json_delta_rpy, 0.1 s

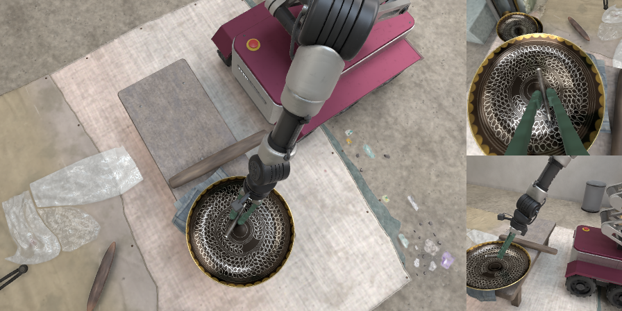R 615 366 66, 42 16 -89, 39 -92 2, 10. Camera 660 408 1023, -14 -21 -97, -83 56 0

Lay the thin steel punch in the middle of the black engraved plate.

{"arm": {"position": {"x": -0.1, "y": 0.9, "z": -8.2}, "grip": 0.00}}
